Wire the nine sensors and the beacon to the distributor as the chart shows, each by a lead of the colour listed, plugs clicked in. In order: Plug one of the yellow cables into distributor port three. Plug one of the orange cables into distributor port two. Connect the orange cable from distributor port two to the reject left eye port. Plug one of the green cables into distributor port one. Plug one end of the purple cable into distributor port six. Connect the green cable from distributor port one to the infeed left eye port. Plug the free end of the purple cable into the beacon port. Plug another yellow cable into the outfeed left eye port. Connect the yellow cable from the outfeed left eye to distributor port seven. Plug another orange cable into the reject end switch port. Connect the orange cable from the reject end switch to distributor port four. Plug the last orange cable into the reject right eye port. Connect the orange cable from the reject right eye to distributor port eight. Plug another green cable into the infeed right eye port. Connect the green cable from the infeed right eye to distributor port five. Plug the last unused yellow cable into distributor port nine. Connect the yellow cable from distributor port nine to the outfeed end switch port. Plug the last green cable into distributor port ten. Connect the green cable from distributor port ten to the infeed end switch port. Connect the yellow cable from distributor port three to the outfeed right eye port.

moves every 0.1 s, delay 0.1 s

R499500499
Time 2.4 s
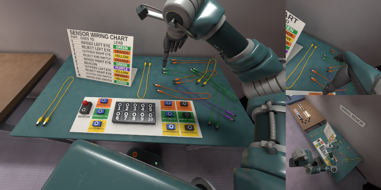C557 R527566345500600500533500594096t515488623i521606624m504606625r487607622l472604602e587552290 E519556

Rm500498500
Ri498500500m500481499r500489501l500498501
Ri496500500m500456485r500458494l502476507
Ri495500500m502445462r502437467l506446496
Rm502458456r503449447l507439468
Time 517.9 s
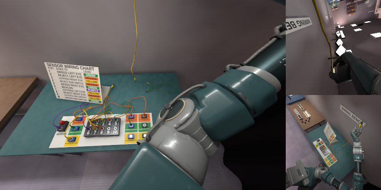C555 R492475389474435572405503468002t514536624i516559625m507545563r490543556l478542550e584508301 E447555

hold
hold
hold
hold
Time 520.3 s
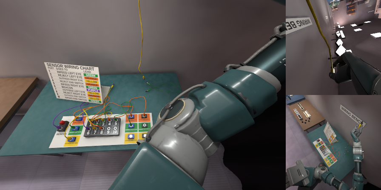C555 R492475389474435572405503468002t513535624i516559625m507545563r490543556l478542550e584508301 E447555

hold
hold
hold
hold
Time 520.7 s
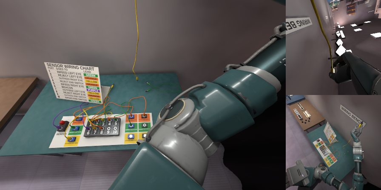C555 R492475389474435572405503468002t514536624i516559625m507545563r490543556l478542550e584508301 E447555

hold
hold
hold
hold
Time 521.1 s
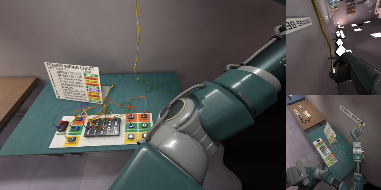C555 R492475389474435572405503468002t514536624i516559625m507545563r490543556l478542550e584508301 E447555

hold
hold
hold
hold
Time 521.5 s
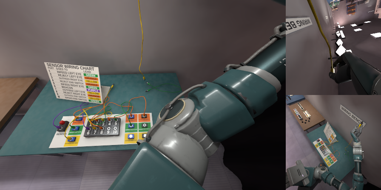C555 R492475389474435572405503468002t514536624i516559625m507545563r490543556l478542550e584508301 E447555

hold
hold
hold
hold
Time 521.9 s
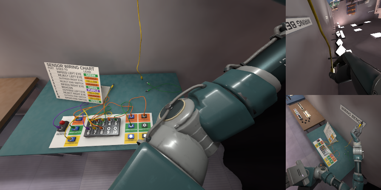C555 R492475389474435572405503468002t514536624i516559625m507545563r490543556l478542550e584508301 E447555

hold
hold
hold
hold
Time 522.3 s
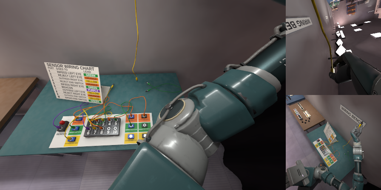C555 R492475389474435572405503468002t514536624i516559625m507545563r490543556l478542550e584508301 E447555

hold
hold
hold
hold
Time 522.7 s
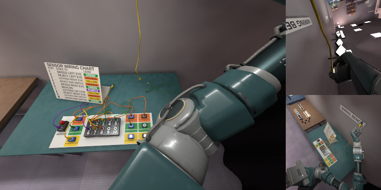C555 R492475389474435572405503468002t514536624i516559625m507545563r490543556l478542550e584508301 E447555

hold
hold
Rt501511497
hold
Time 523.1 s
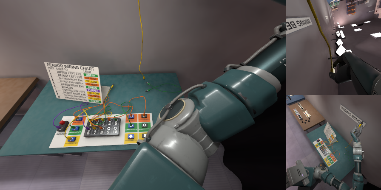C555 R492475389474435572405503468002t514536624i516559625m507545563r490543556l478542550e584508301 E447555

hold
hold
hold
hold
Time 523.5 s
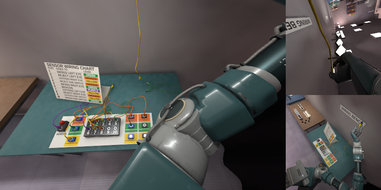C555 R492475389474435572405503468002t513535624i516559625m507545563r490543556l478542550e584508301 E447555

hold
hold
hold
hold
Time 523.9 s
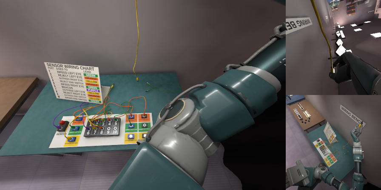C555 R492475389474435572405503468002t513535624i516559625m507545563r490543556l478542550e584508301 E447555

hold
hold
hold
hold
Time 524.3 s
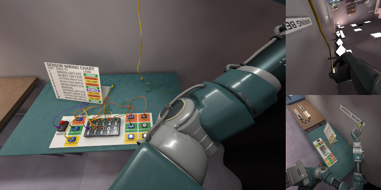C555 R492475389474435572405503468002t513535624i516559625m507545563r490543556l478542550e584508301 E447555

hold
R494505508
R489511519499502500500
R483519531497505500500e486508529
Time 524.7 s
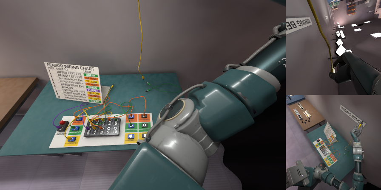C555 R491476390474435572405503468002t513535624i516559625m507545563r490543556l478542550e583509303 E447555

R479526536496508500500e482508532
R478532535494510500500t503513496i502487496e479506530
R481537531492511500500t503516494i502485494e478502524
R486542522491510500500t503518493i502482493
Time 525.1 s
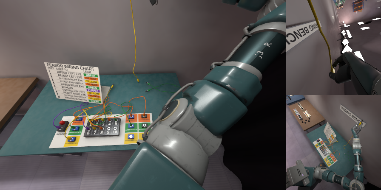C555 R484487405482440578402501478002t513535624i517559625m507545563r490543556l478542550e576511315 E447555

R491547514489507500500t503521492i503480491
R496549505484501499500t503519493i503482492
R498550497480495497500t503511497i502489496
R497549488480490496500t503513496i501488496
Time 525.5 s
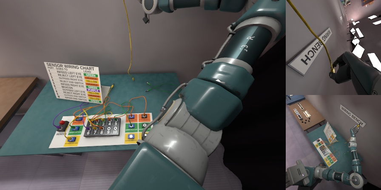C555 R480508414489456589401499488001t513536624i517559625m507545563r490543556l478542550e571511320 E447555

R494548483481487496500t503515495i502485495
R490546479481486495500t503519493i503482493
R486543476482487493500t503521492i503480492
R486534477485490493500t504523491i504478490
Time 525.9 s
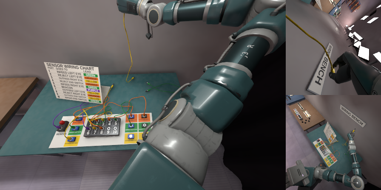C555 R476531408471484594404499471001t514535624i516559625m507545563r490543556l478542550e577519320 E447555

R487525479488493495500t504525489i504475488e507526506
R487522480490494495500e504518505
R485524477490495495500t504521492i503480492e503524507
R483527474489497495500t503512496i501487495m500500499e502535510
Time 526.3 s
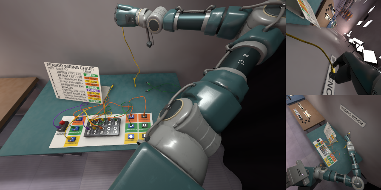C555 R471545400459506591409501459001t513536624i517559625m507545563r490543556l478542550e580529322 E447555

R481528473489500494500t504511497i502489496e499535511
R480528473489503493500e492526513
R478530471487507494500
R477534469485510494500t502513496m500500501
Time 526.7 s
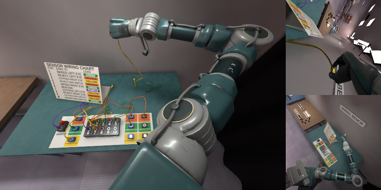C555 R463558390460524588409502458002t514535624i516559625m507545562r490543556l478542550e579543327 E447555

R477533471482513494500t501516495i502486495
R477531473479515494500t502517494i503485494
R478529475477515496500t502516495i502486495
R479528478477516498500t503518494i503484494
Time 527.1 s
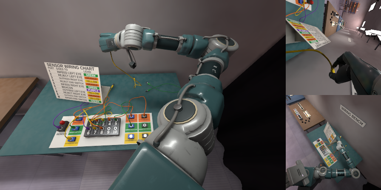C555 R454573378479550584403501475002t514535624i516559625m507545563r490543556l478542550e567555337 E447555

R481528479477516501500t503515495i502486495
R482528480477516503500t503518494i503483494
R484528480478517504500t502514496i501487496m500500499
R485529479479518506500t502512496i501489496
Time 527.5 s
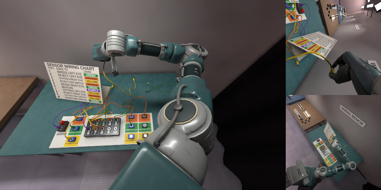C555 R446587368496577564400495500001t514535624i516559625m507545563r490543556l478542550e552566344 E447555

R487529478480518506500
R489529476480519506500
R491529474481520505500m500500501
R493529472481521503500e482516499
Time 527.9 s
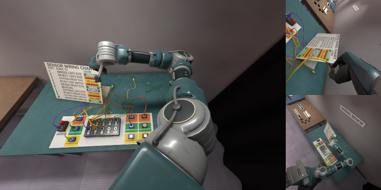C555 R440601358503593537405491530002t514535624i516559625m507545562r490543556l478542550e542574345 E447555

R494528469482521502500
R496527467482521502500
R500526466483522503500
R504524466485524503500
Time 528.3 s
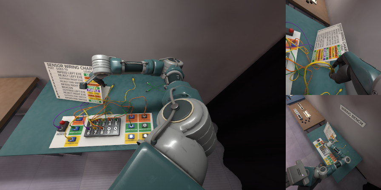C555 R438614344506599508419500559002t514535624i516559625m507545563r490543556l478542550e534582344 E447555

R507522465488525505500
R509520465490525508500t501514495i502487495
R511518465493524510500t501512496i502489496
R513517466495524512500
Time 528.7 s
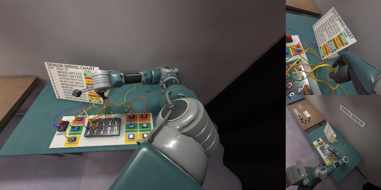C555 R440624329497599488446508584002t513535624i516559625m507545563r490543556l478542550e533592340 E447555

R512517468497522512500e508521487
R511516470499519512500e506520486
R509515474500516511500
R509515477500512511500
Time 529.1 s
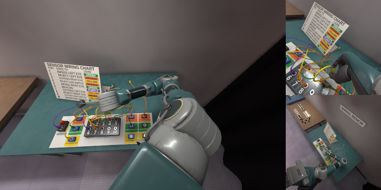C555 R445631316475596488475505597001t513535624i516559625m507545563r490543556l478542550e535602334 E447555

R509516479500510511500
R508518478500508512500
R507520480501506513500
R507522483501505514500
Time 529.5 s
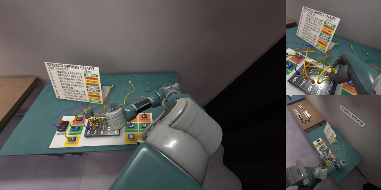C555 R448638307457590494490502599001t513535624i516559625m507545563r490543556l478542550e540610327 E447555

R505523488500504511500e519504489
R503523494500502506500t503512496e511501494
R501516497
R500506498
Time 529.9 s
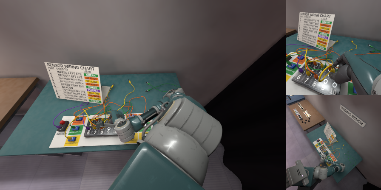C555 R449648302443582497496500600001t513536624i516559625m507545563r490543556l478542550e547613321 E447555

hold
R500500499
hold
R496501496499500500500
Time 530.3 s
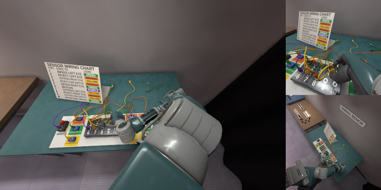C555 R449650302443582497496500600001t513535624i516559625m507545563r490543556l478542550e548613321 E447555

R490503492498499500500
R485504490497498500500
R485504490496497500500
R488507491
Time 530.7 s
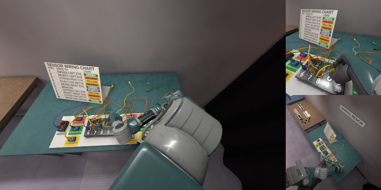C555 R444651299443582493494504600001t513536624i516559625m507545563r490543556l478542550e544615319 E447555

R493512494
R496514495
R499513498
R500508499e501498502
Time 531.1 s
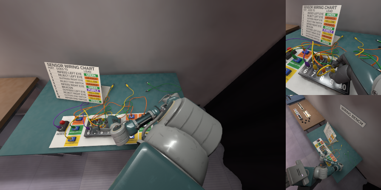C555 R441656297443582491492506600001t513536624i516559625m507545563r490543556l478542550e542618317 E447555

R501503499
hold
hold
hold
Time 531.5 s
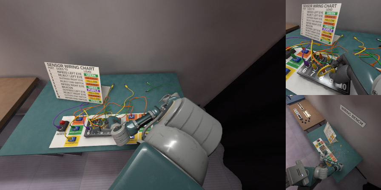C555 R442658297443582491493506600001t513536624i516559625m507545563r490543556l478542550e542618317 E447555

hold
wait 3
R499500498500500501500
R499501498500500503500
R500503498
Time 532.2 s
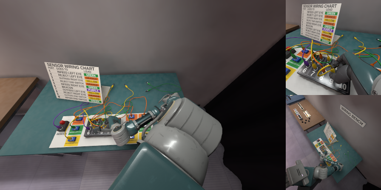C555 R441658297443581491492506600001t513536624i516559625m507545563r490543556l478542550e542618317 E447555

R500503499
R500503499
R500503499
R500503498
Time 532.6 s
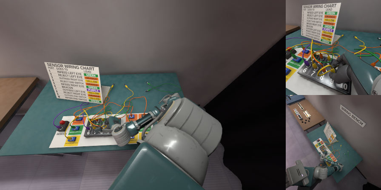C555 R441659297441580491492505600001t513536624i516559625m507545563r490543556l478542550e543618317 E447555

R501504498t503515495i502487495
R503504498t503518494i502484494
R504503499t504520492i503482493
Rt504523491i504480492
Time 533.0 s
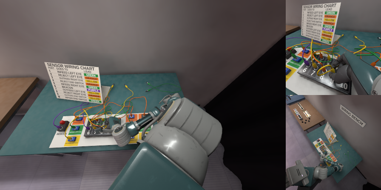C555 R442660297441580491492505600001t514535624i516559625m507545563r490543556l478542550e543618317 E447555

Rt504525490i504477490
Rt503523491i501479491
Rt502518493i497483493
Rt504521492i501480492
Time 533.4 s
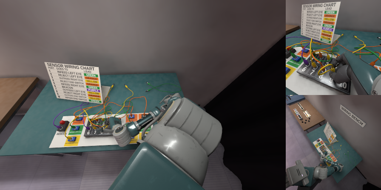C555 R442660297441580491492506600000t514538623i519558625m507545563r490543556l478542550e544618317 E447555

Rt505523490i504477490
R500501498t505525490i503476489
Rt503511496i499490496m500500499
Rt504505499i500496499
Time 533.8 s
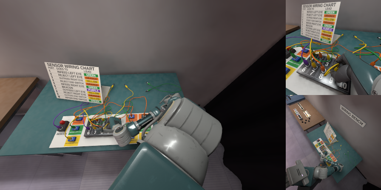C555 R442660297441580491492506600000t512544621i517551623m507545563r490543556l478542550e544618317 E447555

hold
Ri500494498
Rt504507498
hold
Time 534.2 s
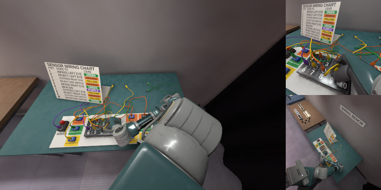C555 R442660297441580491492506600000t513543622i517552624m507545562r490543556l478542550e544618317 E447555

hold
hold
Rm500500501
Rt503508497
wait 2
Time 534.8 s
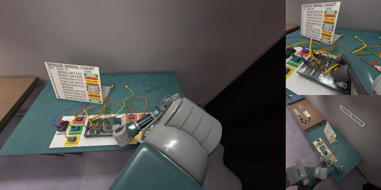C555 R442660297441580491492506600000t513543623i517552624m507545563r490543556l478542550e544618317 E447555

hold
hold
R501500496t504507498
R501500493t503501500i500499499m499500502r500499502l500499501
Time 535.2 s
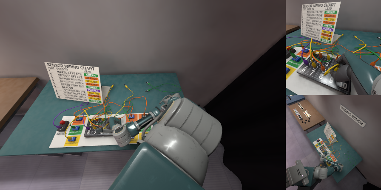C555 R442660297441580491492505600000t513543622i517552624m507545563r490543556l478542550e544618317 E447555

Rt503492501i499507500m499499507r500499503l501499504
Rt502486502i498512502r500497509l501497508
Ri498512502m500499505l501498505
Rt500492501i498511501m500500504
